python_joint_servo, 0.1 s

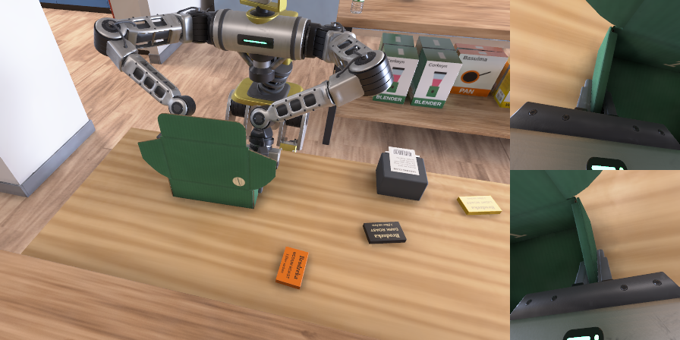R joints 101 34 -123 113 -121 57 -93, 464 -122 22, 42 4 -91, 11 -99 0, 9. L joints 102 28 -124 116 -121 63 -75, 438 110 20, 41 3 -91, 11 -99 1, 13. Torso joints 358. Base. Camera 1070 307 711, -69 -22 -68, -31 95 0
right.servo_j([1.759, 0.587, -2.155, 1.977, -2.113, 0.988, -1.631])
right.gripper.move(0.009)
left.servo_j([1.775, 0.493, -2.172, 2.028, -2.104, 1.095, -1.304])
left.gripper.move(0.013)
torso.move(0.358)
base.move(0.000, 0.000, 0.000)

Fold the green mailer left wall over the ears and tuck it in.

right.servo_j([1.759, 0.594, -2.156, 1.987, -2.142, 0.987, -1.613])
right.gripper.move(0.014)
left.servo_j([1.761, 0.476, -2.185, 2.030, -2.157, 1.113, -1.255])
left.gripper.move(0.012)
torso.move(0.356)
